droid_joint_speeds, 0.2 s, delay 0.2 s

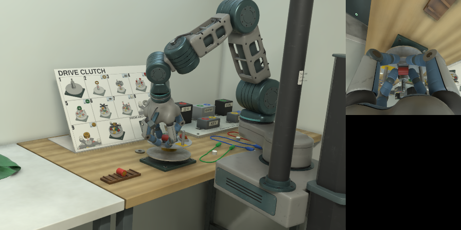R joints 10 -98 20 112 37 62 61, 350 236 920, 28 -32 -91, 96 -1 30, 33, tips 0 -24 155, 21 0 154, 0 28 157, -29 0 157. Torso joints 565. Base. Camera -763 976 1315, 80 -55 -23, -55 -83 7

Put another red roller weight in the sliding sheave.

[0.02, -0.01, 0.04, 0.02, -0.06, -0.05, 0.05, 0.89, 0.000, 0.000, 0.000, 0.000, 0.000, 0.000, 0.000, 0.000, 0.000, 0.000, 0.000, 0.000, 0.000, 0.000, 0.000, 0.00]
